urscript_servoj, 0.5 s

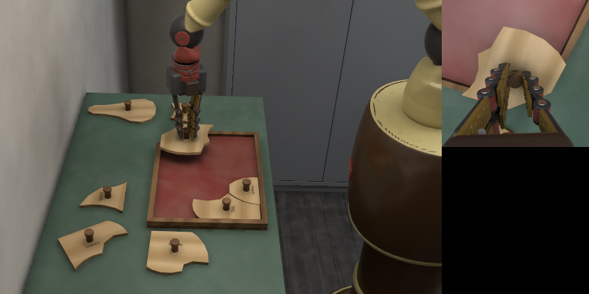R joints 5 30 33 83 0 35 -124, 629 -49 82, 0 0 -100, 87 48 0, 18. Torso joints 307. Base. Camera 421 1281 1017, 7 -80 -59, -99 -11 4
servoj([0.0844, 0.5160, 0.5733, 1.4481, 0.0059, 0.6026, -2.1663])
rq_move(220)
set_torso([0.307])
set_base([0.000, 0.000, 0.0000])

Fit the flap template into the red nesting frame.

servoj([0.0848, 0.5310, 0.5871, 1.4470, -0.0002, 0.5696, -2.1645])
rq_move(254)
